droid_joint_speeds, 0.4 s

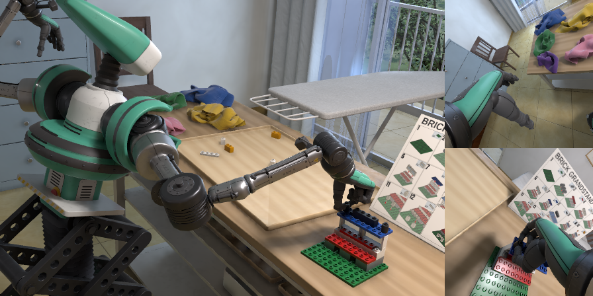R joints 126 118 -86 94 95 -72 -20, 370 -653 96, 3 -3 -100, 99 -11 4, 4, tips 17 33 106, 18 59 108, 6 45 63, -10 43 56, -22 42 51. L joints 115 132 -32 123 111 -110 21, 196 471 289, -2 0 -100, -90 -43 2, 96, tips 15 12 123, 21 -106 124, 4 -106 125, -13 -107 122, -28 -104 102. Torso joints 113. Base. Camera -658 -1230 719, 66 65 -39, 72 -69 5

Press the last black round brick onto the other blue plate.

[0.00, 0.01, -0.02, -0.01, 0.01, 0.02, -0.02, 1.00, 0.000, 0.000, 0.000, 0.000, 0.000, 0.000, 0.000, 0.000, 0.000, 0.000, 0.000, 0.000, 0.000, 0.000, 0.000, 0.00, 0.00, 0.00, 0.00, 0.00, 0.00, 0.00, 0.00, 0.000, 0.000, 0.000, 0.000, 0.000, 0.000, 0.000, 0.000, 0.000, 0.000, 0.000, 0.000, 0.000, 0.000, 0.000, 0.000, 0.000, 0.000, 0.000]
